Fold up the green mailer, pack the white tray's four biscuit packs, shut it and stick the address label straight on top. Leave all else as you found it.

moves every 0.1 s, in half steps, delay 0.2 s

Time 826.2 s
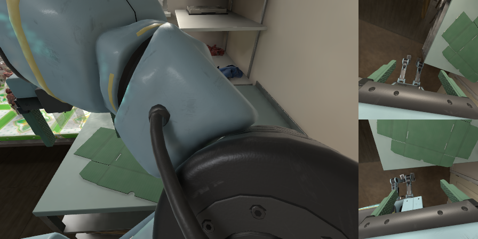C537 R458555310500600500598500519110e514524262 L378557328500600500598500520110e316529291

hold
R500494500 L500494500e501506508
R500482498e499482494 L500480498e502512520
R500466498e497466492 L500466498e507506525
R500454498502500500500e495456490 L500454498502500500500e510494519
R500448498e493454491 L500448498e513478509
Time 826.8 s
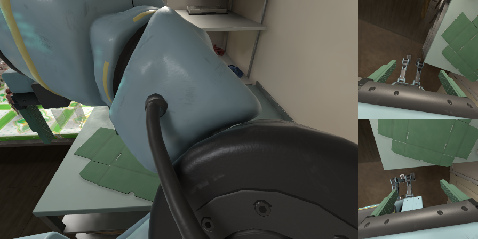C537 R458551310500600500598500519110e514520261 L378552327500600500598500520110e317530294

R500454498e495458494 L500454500e510468499
R500462500e498460496 L500462500e506464495
R500466502e498460496 L502466500e504464496
R500464502e498458496 L500464502e503462494
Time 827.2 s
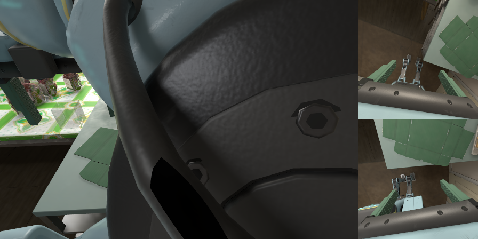C537 R458541310500600501598500519110e512510259 L378542327500600501598500520110e319524294

R500464502e498458496 L500464502e503462494
R500472502e500460498 L500474502e500468498
R500488502498500500500e502472502 L500490502498500500500e496480500
R500500502 L498500502
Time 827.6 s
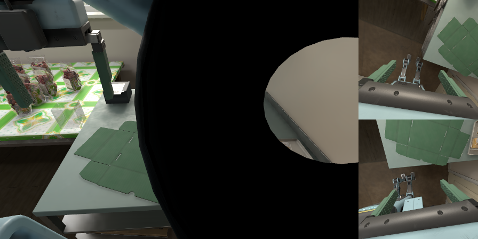C537 R458533310500600501598500519110e512501258 L378534327500600501598500520110e319516293

R500502502 L498504502
hold
hold
hold
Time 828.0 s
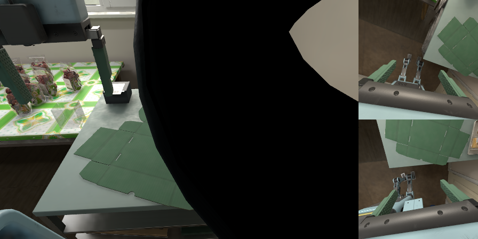C537 R458533310500600500598500519110e512499259 L378535328500600500598500520110e319515294

B501498496
B503493488
B506486477
B509480467
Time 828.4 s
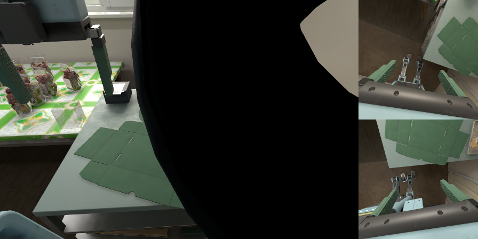C537 R460533310500600500598500518110e514499258 L380535329500600500598500519110e321515296

B511475459
B513471453
B514467448
B514465444
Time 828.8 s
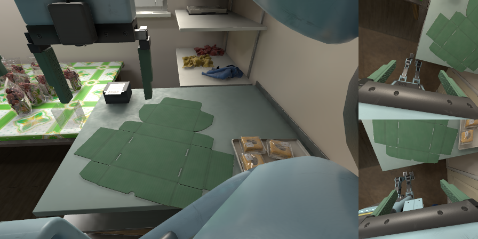C537 R480533308500600500600500506110e527499250 L403535336500600500600500507110e340515311

B514465442
B514465443
B514466446
B513469449
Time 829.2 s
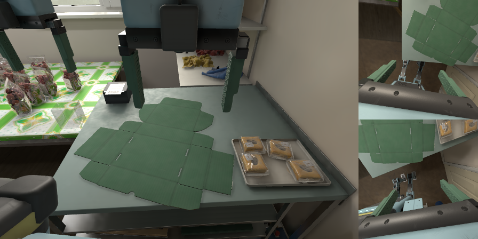C537 R509533301500600500599500488110e545500235 L438535342500600500599500489110e371515328

B512473455
B510477462
B507482471
B505489481
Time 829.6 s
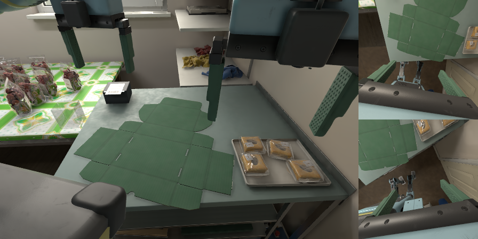C537 R531533292500600500597500474110e557500222 L466535343500600500597500475110e398515338

B503495491
hold
hold
hold
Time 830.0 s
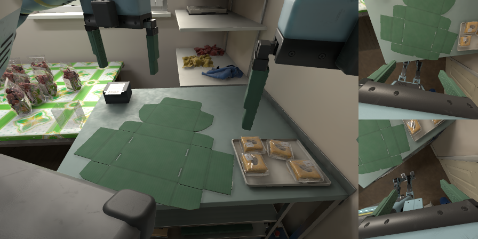C537 R536533289500600500596500471110e559499218 L473535342500600500596500472110e405515340

hold
hold
hold
hold
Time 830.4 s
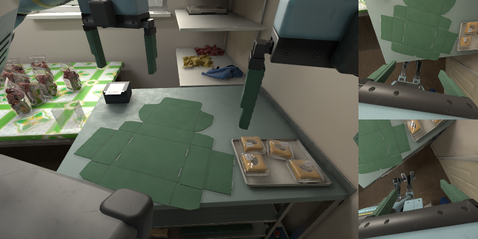C537 R536533289500600500596500471110e559499218 L473535342500600500596500472110e405515340

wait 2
Re492494497
Re481486490
Re474482487
R513500511508498499460 L490510501500500500460
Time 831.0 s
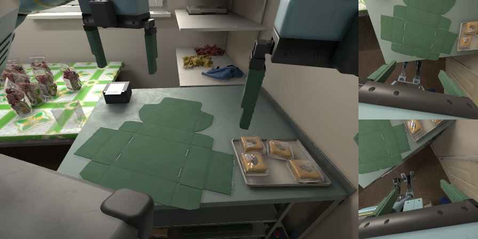C537 R536533289500600500596500471110e557498217 L473535342500600500596500472110e405515340

R555500544535494492460 L465540508500500500460e445500514
R592496575559490486460 L443568516500500500460e411498517
R607486583564488479460 L431576517500500500460e408516524
R611474579565484471460 L431576515500502500460e416536527
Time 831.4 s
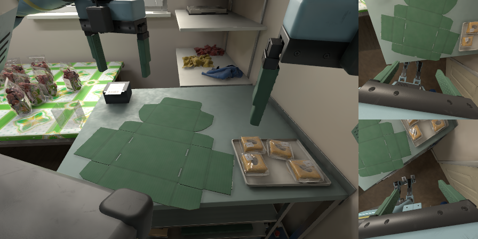C537 R544533296503598518597502474086e562503213 L468541343500600500596500472080e394515342

R612464575565482465460 L431576515498502500460e422544524
R612456569562480457460 L431576515498500500460e424546520
R607448561559480450464 L433576515500500500470e427544514
R596442554558480444500 L431576517e424546508
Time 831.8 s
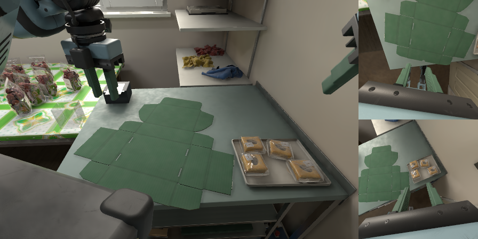C537 R568527313517576563598491485029e574520210 L452558347500600500596500471023e376524347

R579440546554480438500 L431576517e428548504
R561438540549480434500 L431576515e429546497
R540440536545482431500 L431578515
R521442530543482429500 L441566514
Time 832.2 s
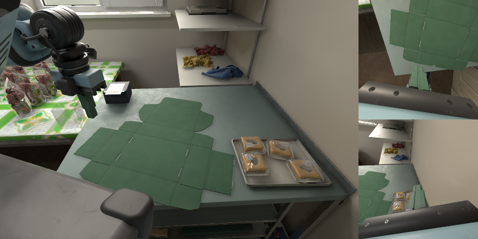C537 R587514324528533590589455490000e583541212 L437575350500600500596500471000e359535348

R499446526539482428500 L467536508
R480454522536484426500
R462462520536484426500
R448470518535484428500
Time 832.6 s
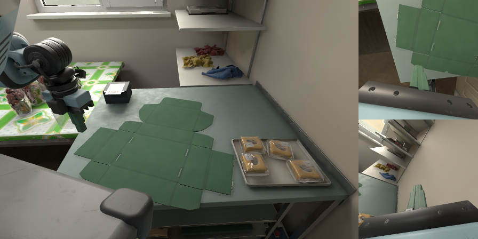C537 R590502330520490597556420480000e587558218 L427586352500600500596500471000e351541346

R437478513531486434500
R433484509530486441500
R442490506523488453500 L500500500
R460496502515492468500
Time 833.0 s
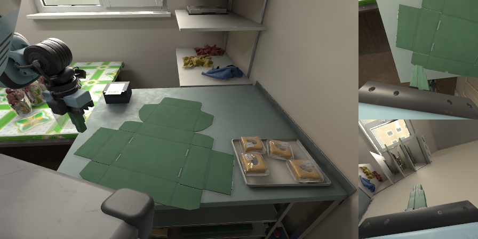C537 R578496334496461592513409462000e587560219 L427586352500600500596500471000e351541346

R470502501510494479500
R472506503508496483500
R470500501508496481500
R470500501508496481500
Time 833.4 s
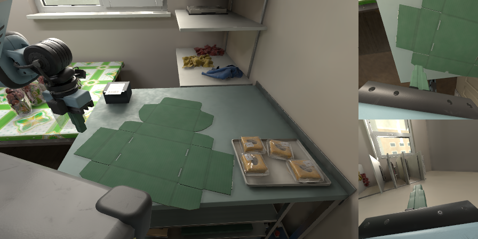C537 R569496334481453586495413452000e587559220 L427586352500600500596500471000e351540346

R474500499508496481500
R464504502512494477500
R430512499521488456500
R393526497531482436500
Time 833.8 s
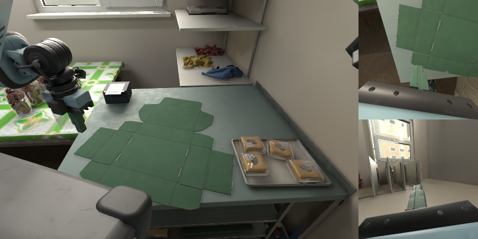C537 R563496334471451582484418445000e588559222 L427586352500600500596500471000e351540346

R379538493535480430500
R376550489537480430500
R380562485539478430500
R385572482539474432500
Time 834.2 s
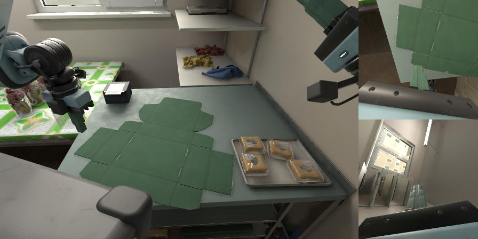C537 R540502333439454565460447425000e588564232 L427586352500600500596500471000e351540346

R391580477537472432500
R399588476537472434500
R411594475539470434500e496502557
R421600476539468434500e494498559
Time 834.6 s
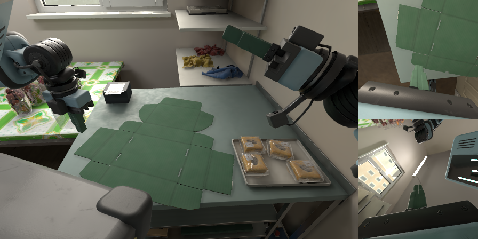C537 R515519328410478539461495408000e588567245 L427586352500600500596500471000e351539346

R435604477537468434500e492498555
R449606477535466434500e488494556
R466608479533464436500e487492552
R478608484533462436500e485490552
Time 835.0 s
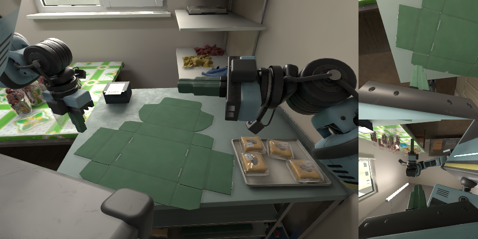C537 R498541323403518515493536407000e586567257 L427586352500600500596500471000e351540346

R493604489531460434500e482488556
R507598493529460433500e481482552
R522590500527460433500
R535580506525460433500
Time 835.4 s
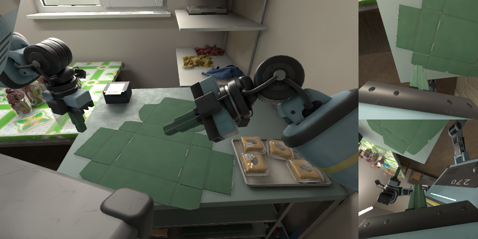C537 R495565320421561498541550424000e582564269 L427586352500600500596500471000e351540346

R547570511523460431500e480468542
R556554516521460431500e478456539
R563538522519462430500e476460539
R561524522515466434500e479448528
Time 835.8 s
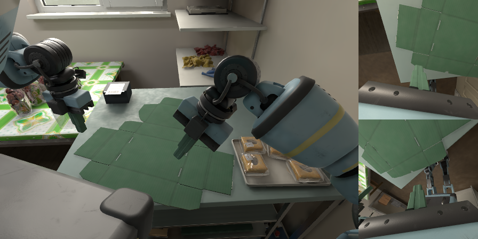C537 R503582321463593495582530452000e577558278 L427586352500600500596500471000e351541347

R538512514508482461500e487462513
Re496484502
hold
R500500500500500500500
